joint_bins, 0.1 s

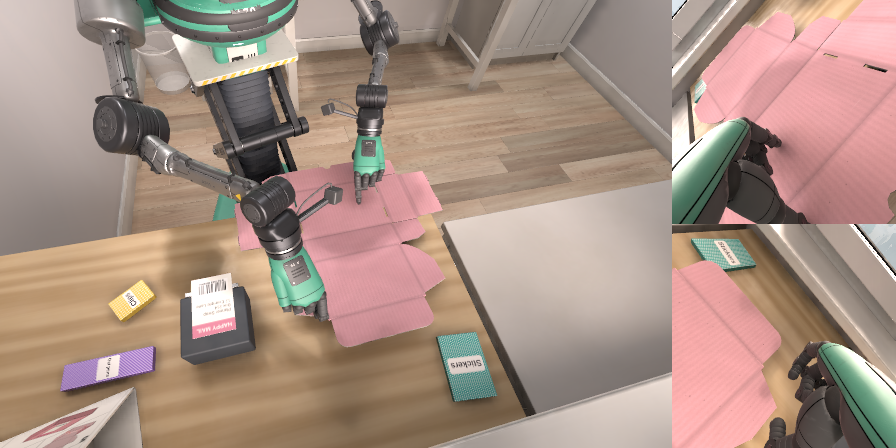R joints 60 18 -44 68 30 -76 30, 654 -129 852, -12 0 -99, 99 1 -12, 30, tips 16 16 107, 16 78 107, 6 44 74, -10 40 66, -21 39 60. L joints 8 40 -27 121 28 -64 12, 415 141 765, -2 2 -100, -87 49 3, 66, tips 15 9 124, 14 -100 125, 6 -43 74, -10 -40 66, -22 -39 60. Torso joints 248. Base. Camera 860 -215 1447, -45 30 -84, 48 87 5

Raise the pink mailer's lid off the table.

128 128 128 128 128 128 128 79 128 128 128 128 128 128 128 128 128 128 128 128 128 128 128 128 128 128 128 128 128 128 177 128 128 128 128 128 128 128 128 128 128 128 128 128 128 128 128 128 128 128
